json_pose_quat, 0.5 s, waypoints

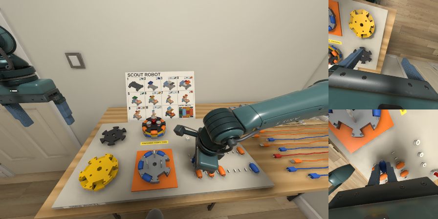R 339 -135 72, 25 2 -97, 93 -29 23, 18. L 402 322 222, 0 0 -100, 0 100 0, 110. Base. Head -4 32. Camera 119 -6 426, 84 -6 -53, -7 -100 0
{"right": {"position": [0.339, -0.135, 0.072], "rotation": [0.068, 0.795, 0.593, 0.107], "gripper": 0.018}, "left": {"position": [0.402, 0.322, 0.222], "rotation": [0.000, -0.001, 1.000, 0.000], "gripper": 0.110}, "base": [0.000, 0.000, 0.000], "head": [-0.069, 0.561]}

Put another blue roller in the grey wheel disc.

{"right": {"position": [0.305, -0.035, 0.073], "rotation": [0.089, 0.529, 0.829, 0.156], "gripper": 0.010}, "head": [-0.067, 0.564]}
